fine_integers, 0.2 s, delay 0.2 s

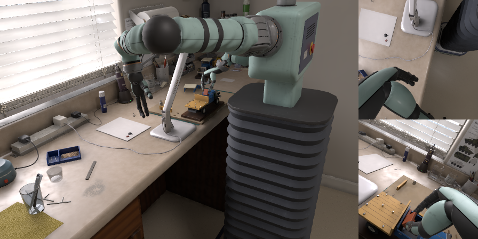R 341 -99 120, 1 37 -93, 100 -6 -1, 10, tips 13 23 104, 13 53 105, 6 38 53. L 300 398 231, -71 41 -57, -49 29 82, 81, tips 13 10 103, 18 -89 104, 3 -90 105. Base. Camera -273 1112 612, 49 -76 -43, -85 -52 -4
34107,-9864,11976,-20746,-19505,-3889,979,1285,2337,10439,1267,5348,10535,587,3804,5308,30012,39805,23117,12144,-21086,-11019,8060,1270,1032,10331,1784,-8904,10426,345,-8954,10524,0,0,0

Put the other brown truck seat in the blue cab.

34210,-9932,10935,-20946,-19766,-3829,0,1356,3107,10264,1408,4594,10315,583,3760,5332,29996,39834,23120,12143,-21089,-11023,8060,1269,1032,10331,1784,-8904,10426,345,-8954,10524,12,-10,0
